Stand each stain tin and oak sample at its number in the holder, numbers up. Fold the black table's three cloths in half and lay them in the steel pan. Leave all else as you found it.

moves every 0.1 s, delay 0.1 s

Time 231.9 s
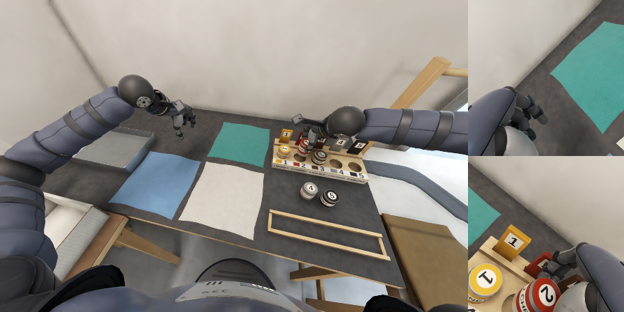C550 R568607355501600505523495597039t515519624i524573625m506573625r490543555l478542551e622536279 L457594362500600500460500408034t515487625i515419625m506456574r490460566l478461559e383569296 E505550

R500510499
hold
hold
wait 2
R500500500
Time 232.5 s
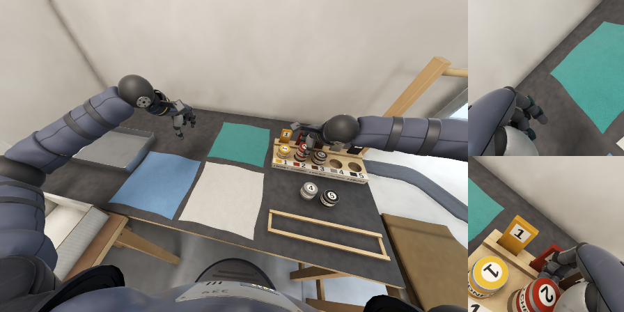C550 R568610354501600505523495597039t515519624i524573625m506573625r490543555l478542551e622538279 L457594362500600500460500408034t515487625i515419625m506456574r490460566l478461559e383569296 E505550

R500501500500500501500
R500502500
R500502500500500501500
R500502500500500501500
R500501500500500501500
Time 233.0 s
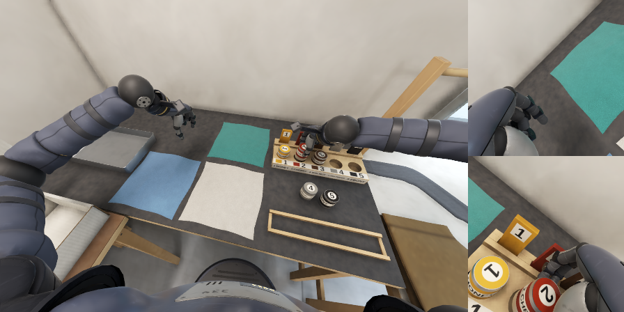C550 R568611355500600505523495597039t515519624i524573625m506573625r490543555l478542551e623538279 L457594362500600500460500408034t515487625i515419625m506456574r490460566l478461559e383569296 E505550

hold
hold
R500501500
R500503500
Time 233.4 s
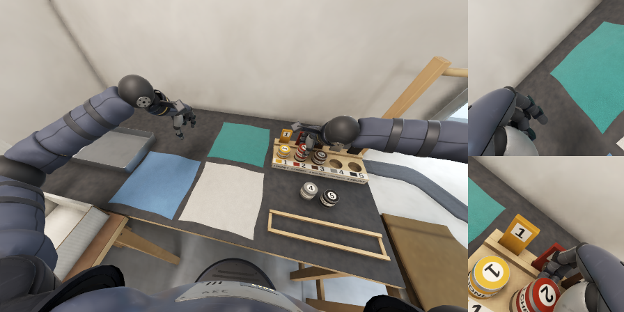C550 R568611355499600505523496597039t515519624i524573625m506573625r490543555l478542551e623539279 L457594362500600500460500408034t515487625i515419625m506456574r490460566l478461559e383569296 E505550

R500504499
R500504499
R500504500
R500504500500500501500
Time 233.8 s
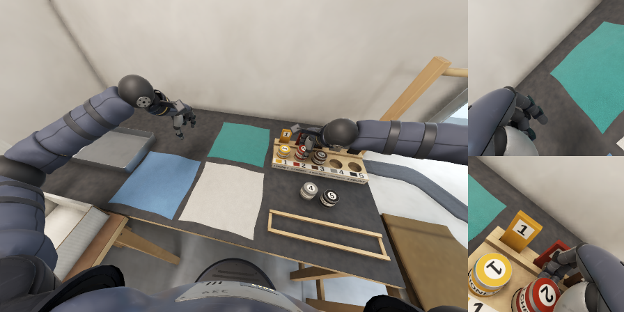C550 R568613355499600505523496597039t515519624i524573625m506573625r490543555l478542551e623540280 L457594362500600500460500408034t515487625i515419625m506456574r490460566l478461559e383569296 E505550

R500504500
R500504500
R499504499
R500505499
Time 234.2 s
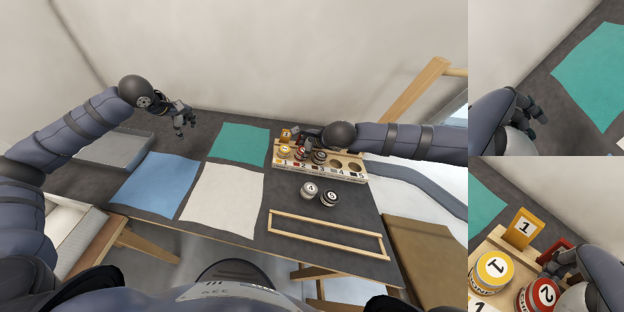C550 R568615355498600505523496597039t515519624i524573625m506573625r490543555l478542551e623541280 L457594362500600500460500408034t515487625i515419625m506456574r490460566l478461559e383569296 E505550

R500504500
R500504500
R500503500
hold
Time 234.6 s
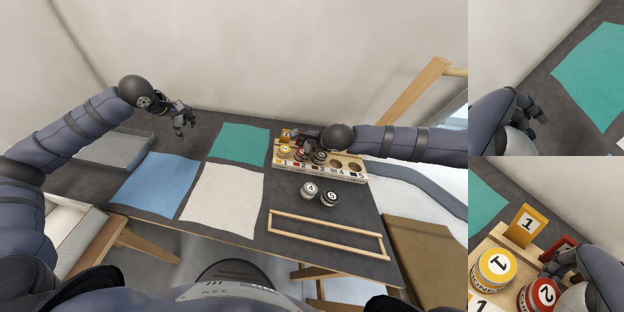C550 R568617355498600505523496597039t515519624i524573625m506573625r490543555l478542551e623542280 L457594362500600500460500408034t515487625i515419625m506456574r490460566l478461559e383569296 E505550

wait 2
Rt501510498i500495499m500495499
Rt500501500i500500501m500499500
Rt500499500i500502500m500502500
Rt500498500i500503500m500503500
Rt500497500i500504500m500504500
Rt500493500i500507500m500507500r500499502l500499501
Rt500495500r500498506l501498505
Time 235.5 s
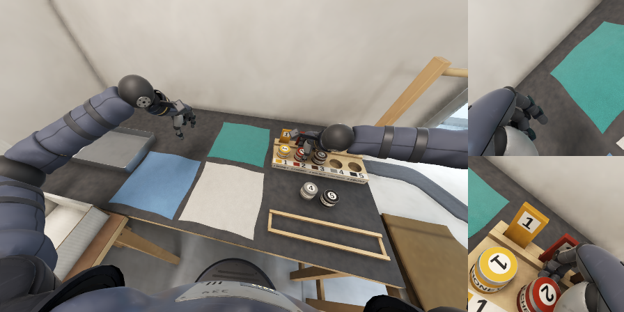C550 R568617355498600505523496597046t515516624i524577626m506577625r490543555l478542551e622542280 L457594362500600500460500408034t515487625i515419625m506456574r490460566l478461559e383569296 E505550

Rr500499504l500498503
Rr500497504l501498506
Rr500499505
Rl501499504
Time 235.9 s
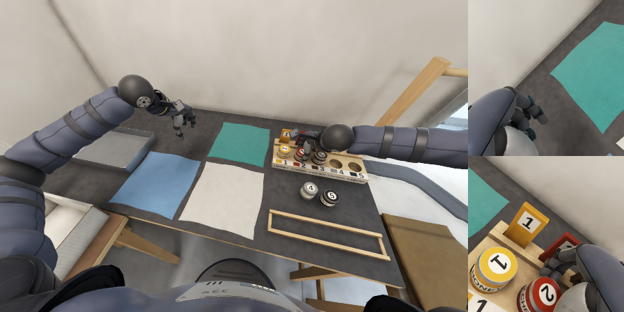C550 R568617355498600505523496597056t515511624i524582626m506582625r490540561l478539556e622542280 L457594362500600500460500408034t515487625i515419625m506456574r490460566l478461559e383569296 E505550

hold
Rr500500502l500500501
hold
hold
R500492499
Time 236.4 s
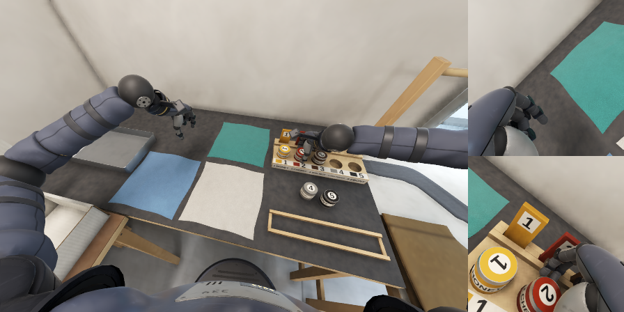C550 R568617355498600505523496597056t515511624i524582626m506582625r490540566l479539559e622542280 L457594362500600500460500408034t515487625i515419625m506456574r490460566l478461559e383569296 E505550

R500483499t500499500i500502500m500502500
R499472498500500499500e500485496
R499465497500501498500t500496500i500504500m500504500e500481495
R499469497500501498500e500484495
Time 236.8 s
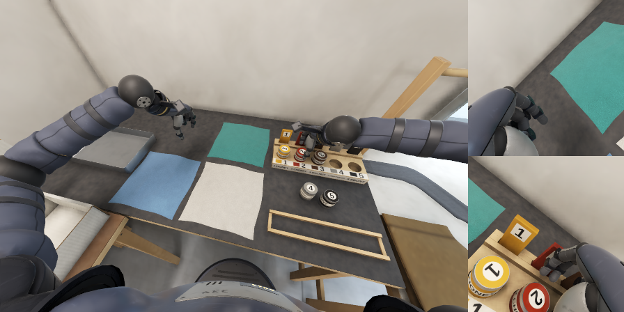C550 R568606354500600505523495597059t515510624i524584626m506584625r490540566l479539559e623536278 L457594362500600500460500408034t515487625i515419625m506456574r490460566l478461559e383569296 E505550

R499479497
R500489498499500499500m500501500
hold
hold
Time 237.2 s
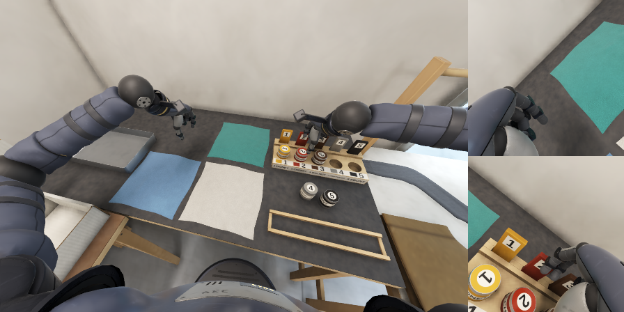C550 R568600353501600504523496597064t515507624i524586626m506586625r490540566l479539559e623533277 L457594362500600500460500408034t515487625i515419625m506456574r490460566l478461559e383569296 E505550

hold
B496500500
B484500500
B469500500
B456500500
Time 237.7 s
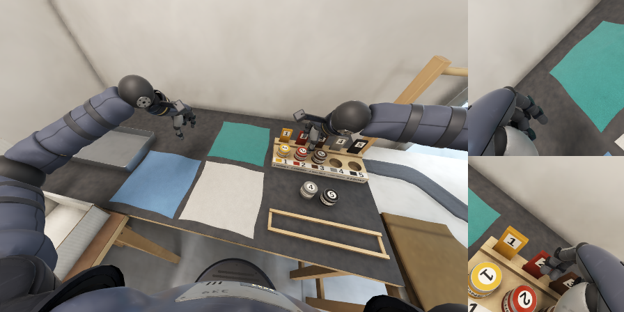C550 R568601352501600503523496597064t515507624i524586626m506586625r490540566l479539559e622533273 L457595362500600499460500408034t515487625i515419625m506456574r490460566l478461559e383569292 E505550

B449500500
B449500500
B455500500
B467500500
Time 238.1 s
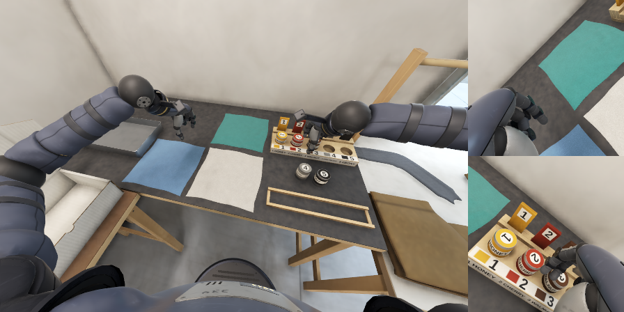C550 R568600353501600505523495597064t515507624i524586626m506586625r490540566l479539559e623533276 L457594363500600501460501409034t515487625i515419625m506456574r490460566l478461559e383569296 E505550

B482500500
hold
hold
R500502502500500500500
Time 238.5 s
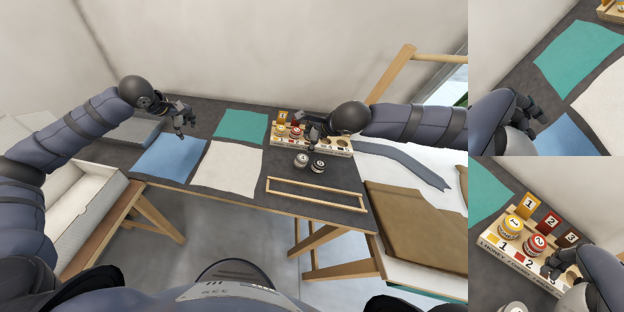C550 R568600353501600504523495597064t515507624i524586626m506586625r490540566l479539559e623533278 L457594363500600500460501408034t515487625i515419625m506456574r490460566l478461559e383569297 E505550

hold
hold
R500499499
hold
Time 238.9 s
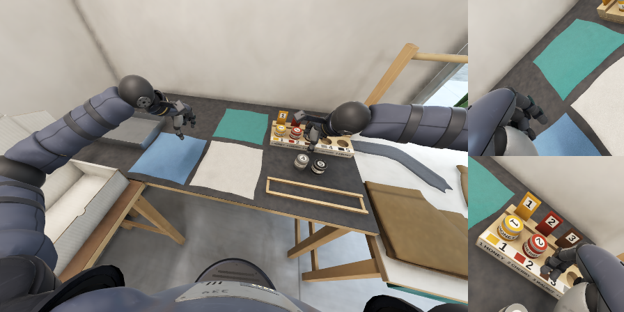C550 R568600353501600505523495597064t515507624i524586626m506586625r490540566l479539559e623534277 L457594363500600500460500408034t515487625i515419625m506456574r490460566l478461559e383569297 E505550

hold
hold
R500500499
R500505497
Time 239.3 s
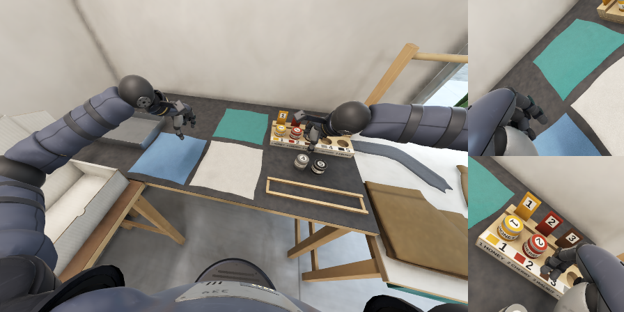C550 R568601353501600505523495597064t515507624i524586626m506586625r490540566l479539559e623533277 L457594362500600500460500408034t515487625i515419625m506456574r490460566l478461559e383569296 E505550

R499512494
R499520491
R499526490
R500530492501500500500
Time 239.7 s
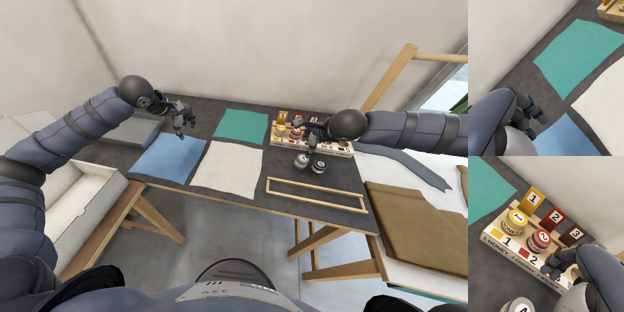C550 R567607350501600505523495597064t515507624i524586626m506586625r490540566l479539559e624537277 L457594362500600500460500408034t515487625i515419625m506456574r490460566l478461559e383569296 E505550

R500529496
R499523498
R499516499
R500508500
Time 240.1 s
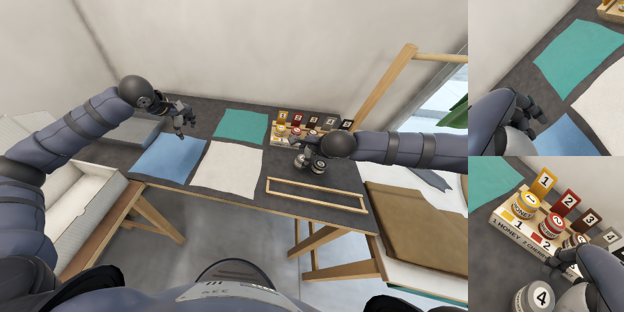C550 R567618348501600505523495597064t515507624i524586626m506586625r490540566l479539559e623542279 L457594362500600500460500408034t515487625i515419625m506456574r490460566l478461559e383569296 E505550

R500503500
hold
hold
Rt500505500i499496500m500496500
Rt500506500m500495500
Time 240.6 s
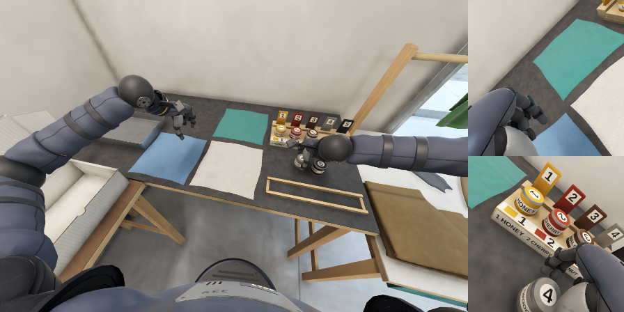C550 R567620348501600505523494597064t515507624i524586626m506586625r490540566l479539559e623543279 L457594362500600500460500408034t515487625i515419625m506456574r490460566l478461559e383569296 E505550

Ri500495500m500495500
Rt500505500i500495500m500495500
Rt500504500i500495500m500495500
Rt500504500i500495500m500495500
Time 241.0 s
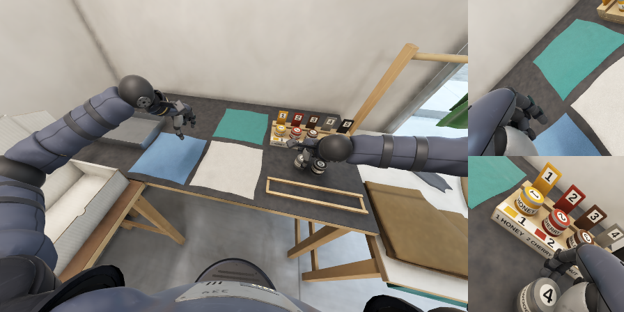C550 R567620348501600505523494597051t515514624i524580626m506580625r490540566l479539559e623543279 L457594362500600500460500408034t515487625i515419625m506456574r490460566l478461559e383569296 E505550

Rt500504500i500495500m500495500
Rt500504500i500495500m500495500
Rt500504500i500494500m500499500
Rt500500499i500499500m500499500
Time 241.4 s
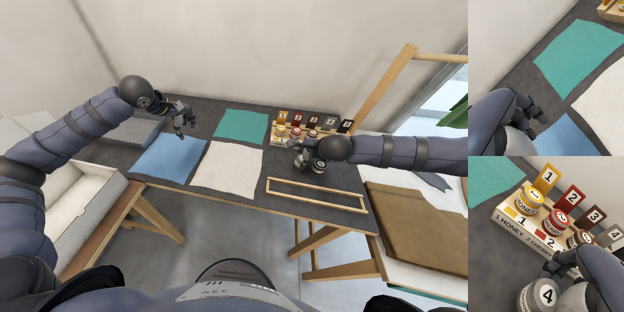C550 R567620349501600505523494597042t515517624i524574626m506575626r490540566l479539559e623543279 L457594362500600500460500408034t515487625i515419625m506456574r490460566l478461559e383569296 E505550

Rt501508499i500496499m500496499r500500499
Rt501515497i499493498m500492497r500500497l501500498
Rt501521496i499490498m500490497
Rr500500497l501501497
